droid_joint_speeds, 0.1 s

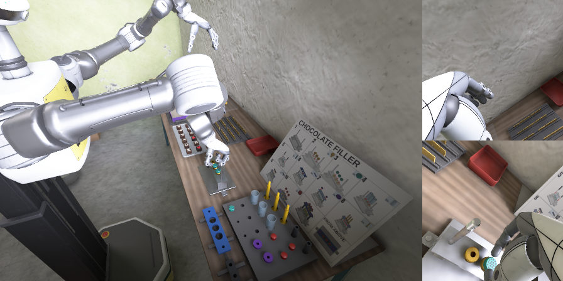R joints 100 34 -117 94 -105 53 -88, 580 -82 73, -25 -9 -96, 96 -11 -24, 11, tips 17 32 123, 18 70 124, 7 48 68, -11 46 60. L joints 79 65 -42 113 73 -97 60, 656 251 472, 0 0 -100, -100 0 0, 104, tips 9 10 133, 25 -112 135, 6 -113 135, -11 -113 131. Torso joints 745. Base. Camera 371 -698 697, 24 76 -60, 94 -33 -4

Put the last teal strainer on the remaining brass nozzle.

[0.00, 0.00, 0.00, 0.00, 0.00, 0.00, 0.00, 0.84, 0.000, 0.000, 0.000, 0.000, 0.000, 0.000, 0.000, -0.007, 0.019, 0.000, -0.002, 0.024, 0.00, 0.00, 0.00, 0.00, 0.00, 0.00, 0.00, 0.00, 0.000, 0.000, 0.000, 0.000, 0.000, 0.000, 0.000, 0.000, 0.000, 0.000, 0.000, 0.000, 0.000, 0.000, 0.000, 0.00]
